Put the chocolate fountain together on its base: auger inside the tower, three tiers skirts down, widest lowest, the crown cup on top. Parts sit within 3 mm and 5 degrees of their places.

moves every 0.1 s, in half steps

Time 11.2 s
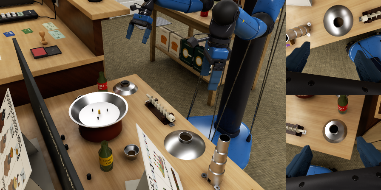C535 R492632566468583455420502559094e587595616 L558615440492600495496505600094e615585496

hold
R502502498506492497500
R506504495511478493500
R508504495519466488500
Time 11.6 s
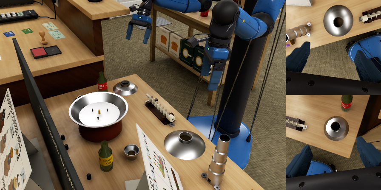C535 R493632566476587457413501550094e583595615 L558615440492600495496505600094e615585496

R510506497527456486500
R508506497533448487500
R508504499535444491500
R508504501538442495500
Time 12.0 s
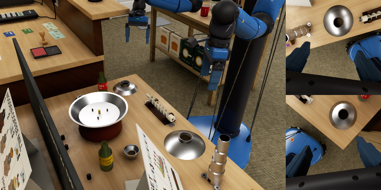C535 R495634565498597476401501512094e570594610 L557616440492600495496505600094e615585496

R506502503536440497500
R502500504534440503500
R500502504533440507500
R498502504531440511500
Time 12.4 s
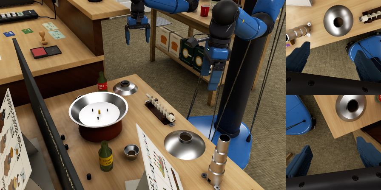C535 R495634566500600502406501466094e563593604 L558616440492600495496505600094e615585496

R498500502529440514500
R496500500525438516500
R494500501524438518500
R494500499520436520500
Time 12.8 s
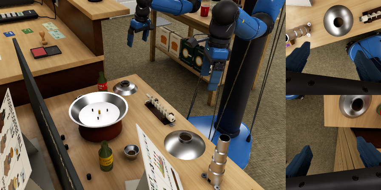C535 R494634566482597518432501426094e566593603 L558616440492600495496505600094e615585496

R495500494516436521500
R495498492512436519500
R495498488508434519500
R495500486504434520500
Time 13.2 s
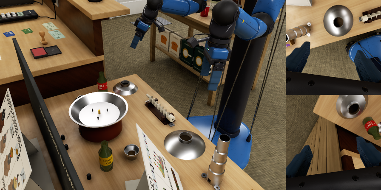C535 R493634564460591510477501403094e575595608 L558616440492600495496505600094e615585496

R497502486502432518500
R501500484499432514500
R502500482499432512500
R504502480497432510500
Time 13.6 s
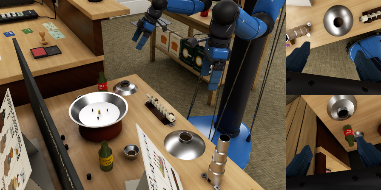C535 R493634560451586486529501404094e584595616 L558615440492600495496505600094e615585496

R506502477497430506500
R508502477498430504500
R512502477498432502500
R516504475500432500500
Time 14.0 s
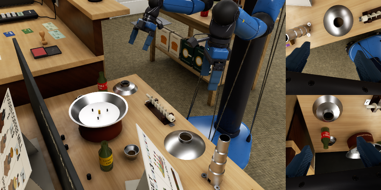C535 R495635555464585461573500432094e586595617 L558615440492600495496505600094e615585496

R520504474500430500462
R526502472502430498500
R533500469504430498500
R545498466504430500500
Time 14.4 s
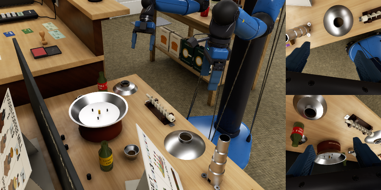C535 R502636548489586450598500480073e580595613 L558615440492600495496505600094e615585496

R557496463502430500500
R573490462502434500500
R589484460502440500500
R597484462502448500500
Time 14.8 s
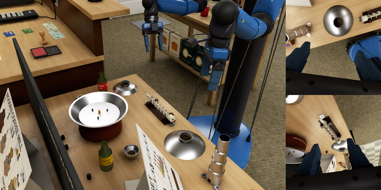C535 R519633539513587452596501528056e577595611 L558616440492600495496505600094e615585496

R597486464502458498500
R582490469500468498500
R560496475500478500500
R535498485500488500500
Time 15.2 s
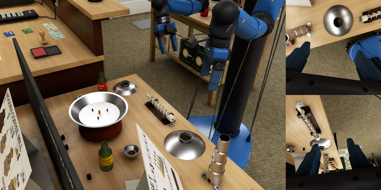C535 R535632532524587457587500548056e579595611 L558615440492600495496505600094e615585496

hold
R502500500
hold
hold
B502501500
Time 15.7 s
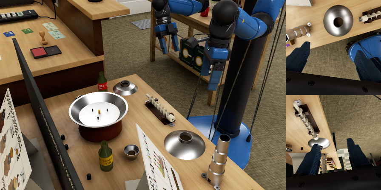C535 R536632532524587457587500549056e579595611 L558615440492600495496505600094e615585496

B507504500
B513508500
B519512500
B525516500
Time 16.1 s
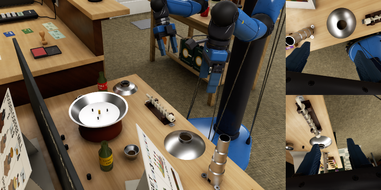C535 R533631526524587456587500549056e576595606 L555615433492599494496505600094e613585491

B529518500
B531519500
R500500500500498500500 B532520500
B532520499
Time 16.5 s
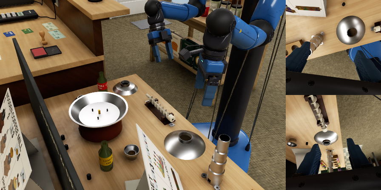C535 R526632510525587457587500550056e570595591 L548616417492600495496505600094e607585476

B530519499
B528517500
B523515500
B518512500
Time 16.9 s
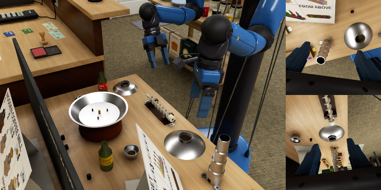C535 R521632497525587457587500550056e565595577 L543616404492600495497505600094e601585462

L502496504 B512508500
hold
hold
hold
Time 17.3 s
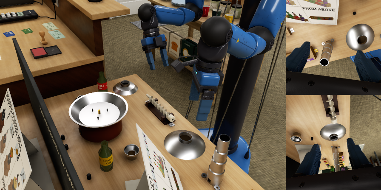C535 R520632495525587457587500550056e563595574 L542615402492600495497505600094e600585459

hold
hold
hold
hold
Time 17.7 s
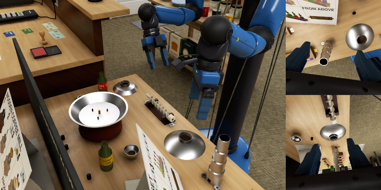C535 R520632495525587457587500550056e563595574 L542615402492600495497505600094e600585459

hold
hold
hold
R500502502 L500500502
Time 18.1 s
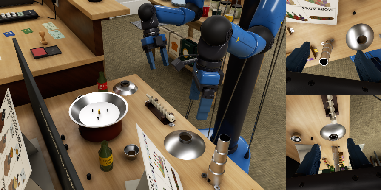C535 R520632495525587457587500550056e563595574 L542615403492600495497505600094e600585459

R500510500e500510500 L500510500e500510500
R500524498e500526500 L500526498e500526500
R500536498e500538500 L500538498e500538500
R500546500e500542500 L500546500e502542502
